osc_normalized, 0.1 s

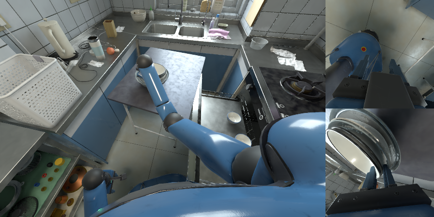R 765 -68 454, 64 0 -77, -61 62 -50, 22. L 230 222 196, 2 0 -100, 97 -26 2, 60. Base. Head -15 53. Camera 102 -19 948, 58 -16 -80, -26 -97 0

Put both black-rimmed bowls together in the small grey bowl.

[0.000, 0.000, 0.000, 0.000, 0.000, 0.000, 0.38, 0.000, 0.000, 0.000, 0.000, 0.000, 0.000, -0.28, 0.000, 0.000, 0.000, 0.000, 0.000]
